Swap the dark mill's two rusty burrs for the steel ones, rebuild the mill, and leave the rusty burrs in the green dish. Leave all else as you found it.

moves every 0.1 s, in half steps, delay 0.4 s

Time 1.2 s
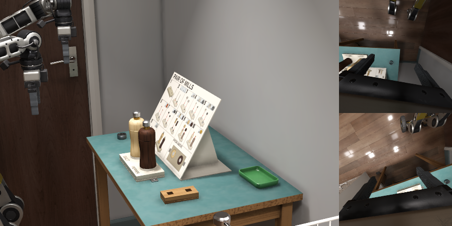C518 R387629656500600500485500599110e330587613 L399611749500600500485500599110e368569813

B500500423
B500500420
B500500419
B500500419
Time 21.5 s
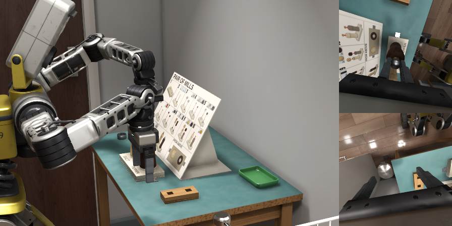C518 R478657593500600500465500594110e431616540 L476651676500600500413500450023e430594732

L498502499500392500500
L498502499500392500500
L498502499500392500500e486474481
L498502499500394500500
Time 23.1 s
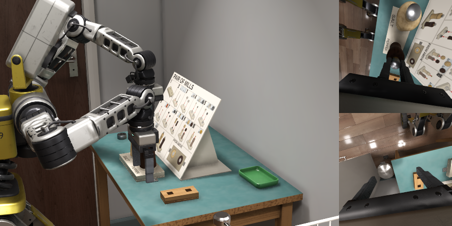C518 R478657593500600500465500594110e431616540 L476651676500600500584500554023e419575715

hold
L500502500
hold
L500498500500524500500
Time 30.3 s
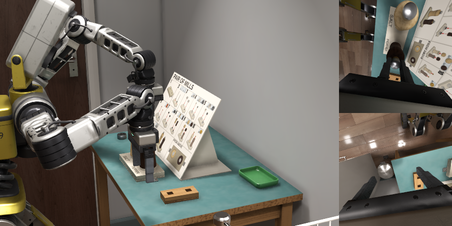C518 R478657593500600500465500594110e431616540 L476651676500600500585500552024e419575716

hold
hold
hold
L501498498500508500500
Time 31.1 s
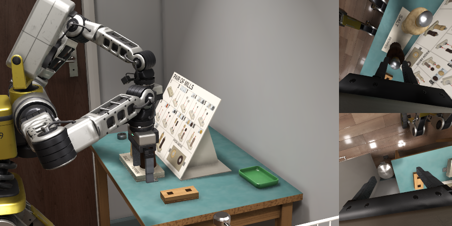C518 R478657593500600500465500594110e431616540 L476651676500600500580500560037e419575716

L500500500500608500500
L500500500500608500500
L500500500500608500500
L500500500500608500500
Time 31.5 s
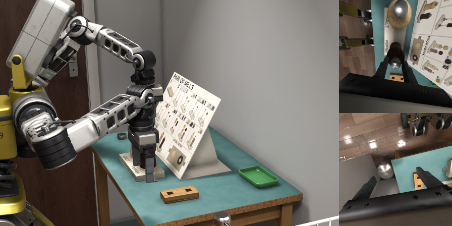C518 R478657593500600500465500594110e431616540 L476651676500600500600500502037e422579721

L500500500500608500500
L500500500500608500500
L500500500500608500500e510520514
L500500500500608500500
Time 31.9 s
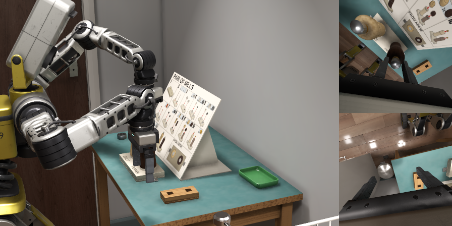C518 R478657593500600500465500594110e431616540 L476651676500600500570500428037e426585726

L500500500500608500500
L500500500500608500500
L500500500498608499500
L500500500500608500500e506518509
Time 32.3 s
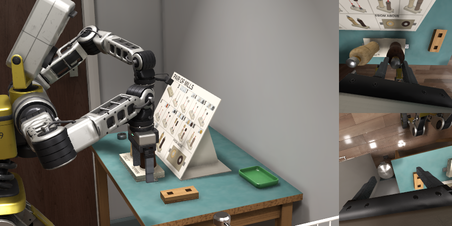C518 R478657593500600500465500594110e431616540 L476651676500600500495500400037e428589730

L500500500500608500500
L500500500500608500500
L501500503500608500500
L500500500500608500500
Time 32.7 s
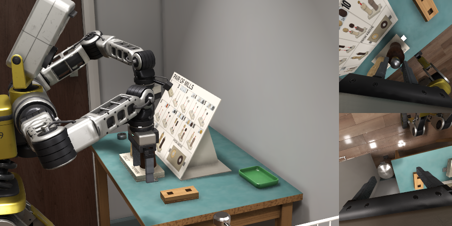C518 R478657593500600500465500594110e431616540 L476651676500600500424500435037e431594732

L501500498500608500500e505514503
L500500500500610500500
L500500500500610500500
L500502500500608500500
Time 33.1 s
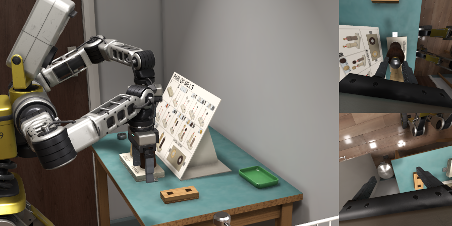C518 R478657593500600500465500594110e431616540 L476651676500600500401500511037e432599734

L500500500500608500500
L500500500500608500500
L500500500500608500500
L500500500500600500500
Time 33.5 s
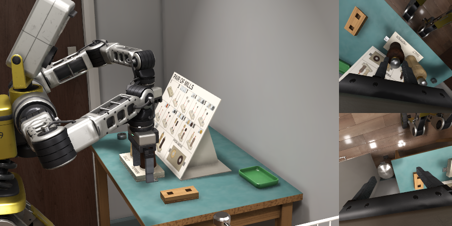C518 R478657593500600500465500594110e431616540 L476651676500600500440500580037e434603734

L498500499500562500500
L500500500500522500500e499494497
hold
L500500500500500500477
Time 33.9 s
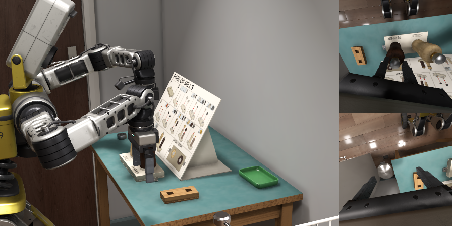C518 R478657593500600500465500594110e431616540 L476651676500600500507500600037e435606735

hold
hold
hold
L500500500500492500500
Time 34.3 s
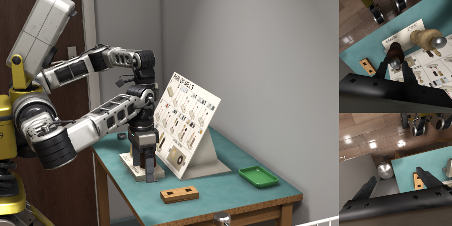C518 R478657593500600500465500594110e431616540 L476650676500600500535500594037e435606735

L500500500500454500500
L500500500500414500500
L500500500502396501500
L500500500502394501500
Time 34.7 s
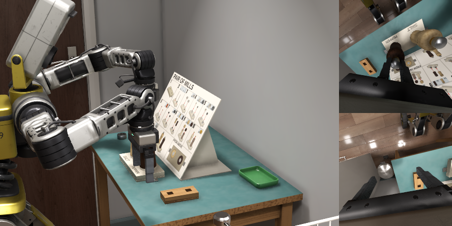C518 R478657593500600500465500594110e431616540 L476651676500600500535500594024e435606735

L500500500500392500500
L500500500500392500500
L500500500500392500500e493478496
L500500500500392500500
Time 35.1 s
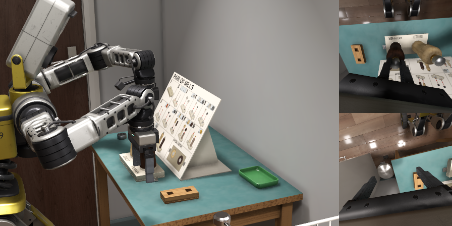C518 R478657593500600500465500594110e431616540 L476651676500600500482500598024e434604734

L500500500500392500500
L500500500500392500500
L500500500500392500500
L500500500500392500500e491478492
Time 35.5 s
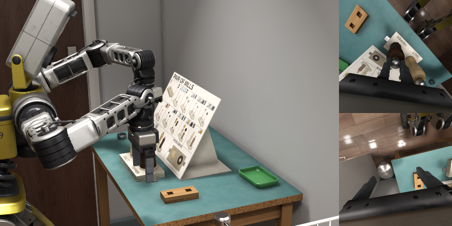C518 R478657593500600500465500594110e431616540 L476651676500600500411500546024e432599734

L500500500499392502500
L500500500499392502500
L498500499500392500500
L498500499500392500500e489474488
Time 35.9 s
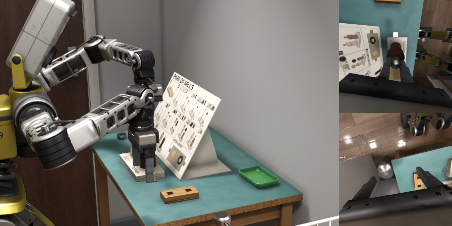C518 R478657593500600500465500594110e431616540 L476651676501600500406501467024e431595732

L500500500500392500500
L500500500499392502500
L500502500500392500500
L498502499500392500500
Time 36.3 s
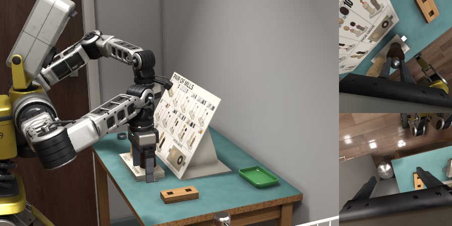C518 R478657593500600500465500594110e431616540 L476650676501600500459500409024e429590730

L498502499500392500500e486474481
L500502500500392500500
L500502500500392500500
L500502500500392500500
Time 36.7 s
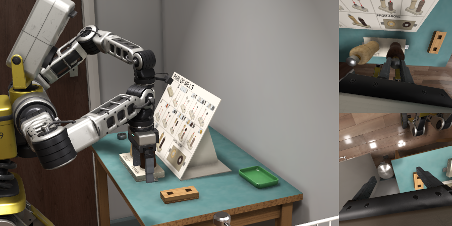C518 R478657593500600500465500594110e431616540 L476650676500600500539500408024e427586727

L500502500500392500500
L500502500500392500500
L500502500500394500500
L500502500500400500500e483478468
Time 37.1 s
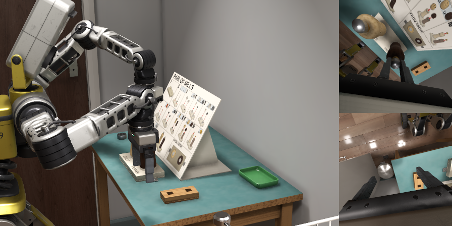C518 R478657593500600500465500594110e431616540 L476650676500600500590500456024e424582724

L500502500500438500500
L500502500500478500500
hold
hold
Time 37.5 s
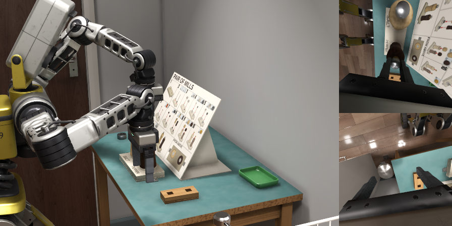C518 R478657593500600500465500594110e431616540 L476650676500600500590500543024e420576717

L500502500500502500513
hold
hold
hold
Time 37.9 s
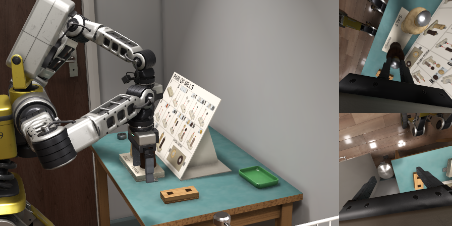C518 R478657593500600500465500594110e431616540 L476650676500600500580500560024e419575716

L500498500500508500500
L500500500500546500500
L500500500500586500500
L500500500500604500500
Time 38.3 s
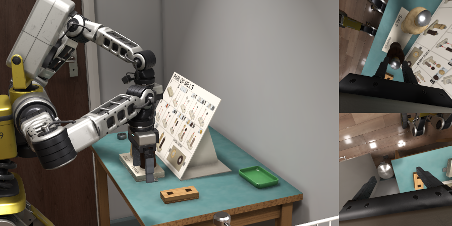C518 R478657593500600500465500594110e431616540 L476651676500600500581500559037e419575716

L500500500500606500500
L500500500500608500500
L500500500500608500500
L500500500500608500500
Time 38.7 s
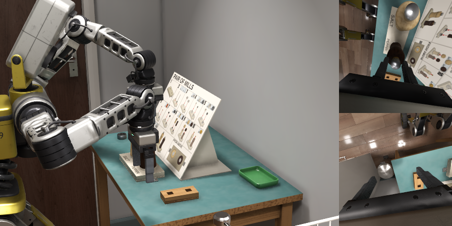C518 R478657593500600500465500594110e431616540 L476651676500600500598500520037e422578720

L500500500500608500500
L500500500500608500500
L500500500498606499500e510518514
L501500498498606499500
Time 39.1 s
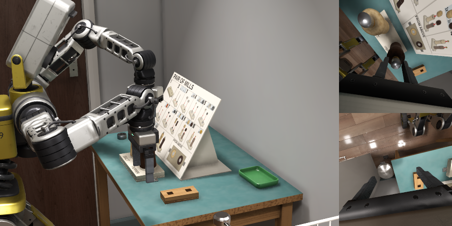C518 R478657593500600500465500594110e431616540 L476651676500600500582500442037e425584726

L500500500500608500500
L502500501500608500500
L500502500500608500500
L500502500500608500500
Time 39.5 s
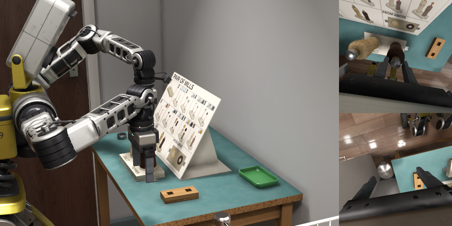C518 R478657593500600500465500594110e431616540 L476651676500600500515500401037e428588729

L500500500500608500500
L500500500500608500500e506514506
L500500500500608500500
L500500500500608500500
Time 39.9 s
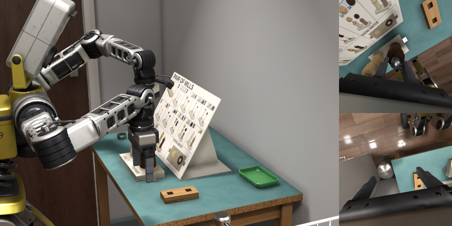C518 R478657593500600500465500594110e431616540 L476651676500600500446500416037e430593731

L500500500500608500500
L500500500500608500500
L500500500500608500500
L500502500500606500500
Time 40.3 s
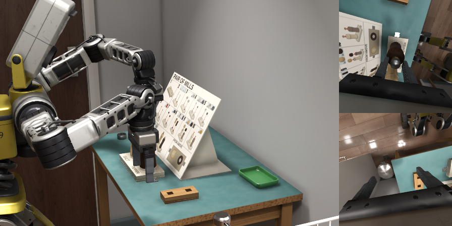C518 R478657593500600500465500594110e431615540 L476651676500600500400500492037e432598733

L500500500500606500500
L500500500500608500500e502508501
L500500500500608500500
L500500500500608500500
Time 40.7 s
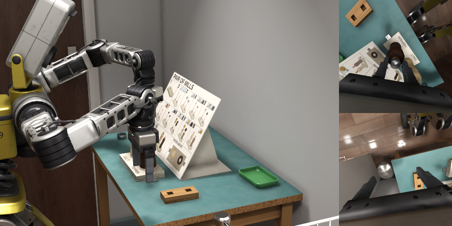C518 R478657593500600500465500594110e431615540 L476651676500600500425500567037e434602734

L500500500500600500500
L500500500500564500500
hold
hold
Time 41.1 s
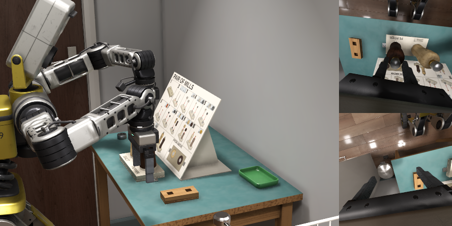C518 R478657593500600500465500594110e431616540 L476651676500600500487500599037e434604734

L500500500500500500477
hold
hold
hold
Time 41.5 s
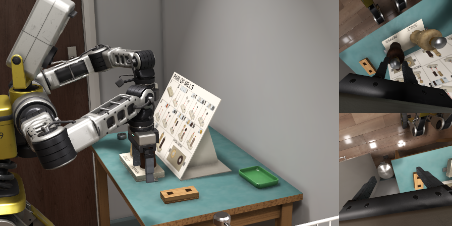C518 R478657593500600500465500594110e431616540 L476651676500600500535500594037e435606734

L500500500500492500500
L500500500500458500500
L500500500500420500500
L500500500500402500500
